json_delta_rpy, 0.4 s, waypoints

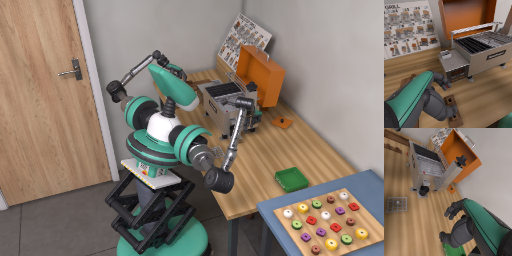R 307 -367 272, 0 0 -100, 94 33 0, 38, tips 15 20 124, 24 73 125, 6 73 125, -10 40 66, -21 39 60. L 504 336 165, -22 -43 -87, -89 45 0, 45, tips 15 -17 124, 24 -77 126, 6 -77 125, -10 -41 66, -22 -39 60. Base. Camera -807 -1211 1265, 55 60 -58, 72 -69 -4

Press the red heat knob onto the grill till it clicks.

{"right": {"position": {"x": 0.1, "y": -0.1, "z": -0.4}, "rotation": {"roll": 0.0, "pitch": 0.1, "yaw": 0.0}, "thumb": {"thumb_x": 0.1, "thumb_y": 0.0, "thumb_z": 0.0}, "middle": {"middle_x": 0.0, "middle_y": -0.1, "middle_z": 0.0}, "ring": {"ring_x": -0.1, "ring_y": 0.2, "ring_z": -0.7}, "little": {"little_x": -0.6, "little_y": 0.0, "little_z": 0.4}}, "left": {"position": {"x": 125.4, "y": -22.6, "z": -105.4}, "rotation": {"roll": -18.2, "pitch": 6.0, "yaw": -5.5}, "grip": 0.48, "thumb": {"thumb_x": 0.1, "thumb_y": 0.2, "thumb_z": 0.0}, "middle": {"middle_x": 0.0, "middle_y": -0.4, "middle_z": -0.1}, "ring": {"ring_x": -0.1, "ring_y": 0.0, "ring_z": -0.5}, "little": {"little_x": 0.3, "little_y": 0.0, "little_z": 0.1}}, "base": {"forward": -0.1, "left": 0.0, "turn_left": 0.0}}
